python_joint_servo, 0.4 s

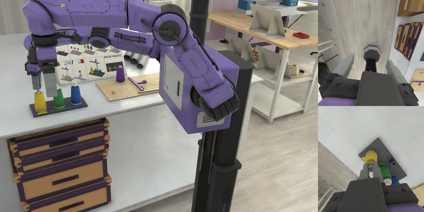R joints 108 6 -45 47 67 -80 4, 636 -486 1021, 8 -3 -100, -33 -94 0, 15. L joints 151 -4 19 63 28 -107 53, 555 114 1288, 0 0 -100, 0 -100 0, 94. Torso joints 823. Base. Camera 532 1013 1689, -29 -83 -48, -95 31 4
right.servo_j([1.891, 0.103, -0.779, 0.826, 1.172, -1.397, 0.065])
right.gripper.move(0.015)
left.servo_j([2.629, -0.066, 0.328, 1.092, 0.493, -1.872, 0.918])
left.gripper.move(0.094)
torso.move(0.823)
base.move(0.000, 0.000, 0.000)

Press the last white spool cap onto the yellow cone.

right.servo_j([1.857, 0.089, -0.816, 0.828, 1.229, -1.390, 0.045])
right.gripper.move(0.000)
left.servo_j([2.630, -0.066, 0.328, 1.094, 0.493, -1.870, 0.918])
